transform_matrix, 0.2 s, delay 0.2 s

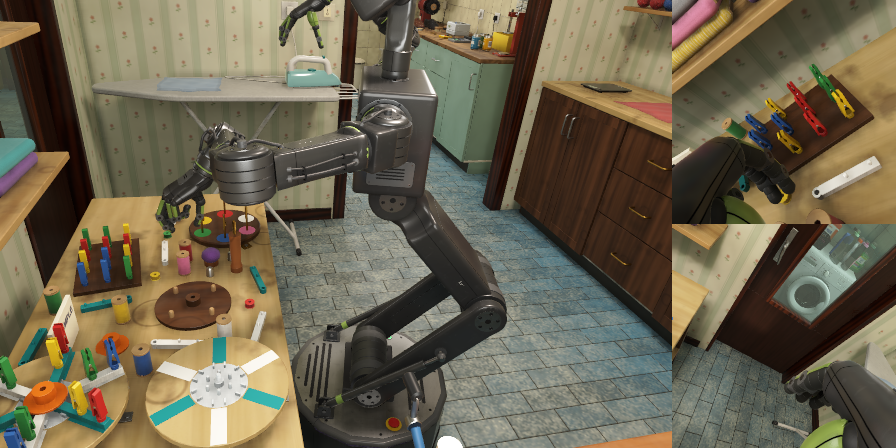R 287 -400 1206, 0 0 -100, 100 0 0, 96, tips 15 -12 123, 21 106 124, 4 106 125, -13 107 122, -28 104 102. L 479 200 887, 0 0 -100, -89 -45 0, 41, tips 15 -19 124, 23 -75 125, 6 -75 126, -10 -40 66, -21 -39 59. Base. Camera 99 1139 1437, 3 -87 -49, -100 -6 5
right matrix: 0.000 1.000 -0.001 0.287 1.000 0.000 0.002 -0.400 0.002 -0.001 -1.000 1.206; gripper: 0.096; thumb: 0.015 -0.012 0.123; index: 0.021 0.106 0.124; middle: 0.004 0.106 0.125; ring: -0.013 0.107 0.122; little: -0.028 0.104 0.102
left matrix: 0.451 -0.893 0.003 0.479 -0.893 -0.451 -0.003 0.200 0.004 -0.001 -1.000 0.887; gripper: 0.041; thumb: 0.015 -0.019 0.124; index: 0.023 -0.075 0.125; middle: 0.006 -0.075 0.126; ring: -0.010 -0.040 0.066; little: -0.021 -0.039 0.059
base: 0.000 0.000 0.000

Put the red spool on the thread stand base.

right matrix: 0.000 1.000 -0.003 0.287 1.000 0.000 0.002 -0.400 0.002 -0.003 -1.000 1.206
left matrix: 0.467 -0.884 0.003 0.479 -0.884 -0.467 -0.003 0.200 0.004 -0.001 -1.000 0.879; index: 0.023 -0.074 0.125; middle: 0.006 -0.075 0.125
